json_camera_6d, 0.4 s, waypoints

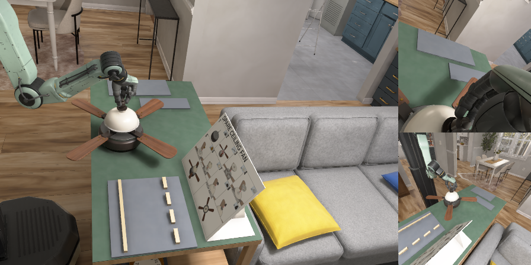R -324 -133 1408, -17 79 60, 31 -53 79, 17, tips 21 38 148, 31 75 150, 8 75 150, -13 52 68. Base. Camera 1014, 16 -78 -60
{"arm": {"position": [-0.324, -0.133, 1.408], "rotation": [-0.935, -0.316, 0.158, 0.312, -0.531, 0.788], "gripper": 0.017, "thumb": [0.021, 0.038, 0.148], "index": [0.031, 0.075, 0.150], "middle": [0.008, 0.075, 0.150], "ring": [-0.013, 0.052, 0.068]}, "base": [0.000, 0.000, 0.000]}

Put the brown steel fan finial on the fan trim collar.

{"arm": {"position": [-0.324, -0.129, 1.410], "rotation": [-0.936, -0.316, 0.158, 0.312, -0.532, 0.787], "gripper": 0.003, "thumb": [0.022, 0.054, 0.144], "index": [0.030, 0.068, 0.147], "middle": [0.008, 0.067, 0.147], "ring": [-0.013, 0.051, 0.068]}, "base": [0.000, 0.000, 0.000]}
